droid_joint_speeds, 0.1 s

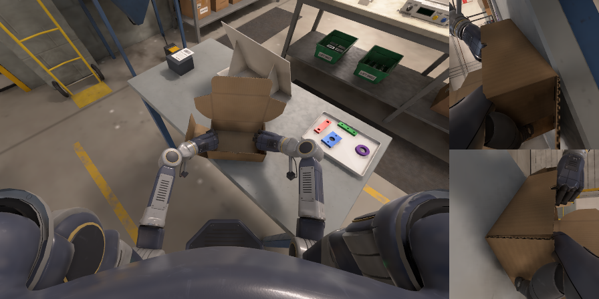R joints 75 3 -65 95 50 -65 -115, 495 -165 826, 67 -3 -75, 10 99 5, 4, tips 14 37 123, 20 55 124, 5 57 125, -12 58 121, -27 59 109. L joints 9 -3 -14 93 60 -42 -142, 518 60 853, 91 -5 -41, 6 100 0, 0, tips 16 -41 124, 17 -52 125, 7 -45 63, -10 -43 56, -22 -42 51. Torso joints 609. Base. Head 0 60. Camera 97 0 1453, 50 0 -87, 0 -100 0

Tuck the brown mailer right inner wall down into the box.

[-0.05, 0.22, 0.01, -0.09, 0.20, 0.01, -0.01, 1.00, 0.000, 0.012, -0.011, 0.009, -0.009, -0.003, 0.000, 0.000, 0.000, 0.000, 0.000, 0.000, 0.000, 0.000, 0.000, -0.10, -0.02, -0.12, 0.04, -0.24, 0.31, 0.28, 1.00, 0.000, 0.000, 0.000, 0.000, 0.000, 0.000, 0.000, 0.000, 0.000, 0.000, 0.000, 0.000, 0.000, 0.000, 0.000, 0.002, 0.000, 0.000, 0.00, 0.00, 0.00]
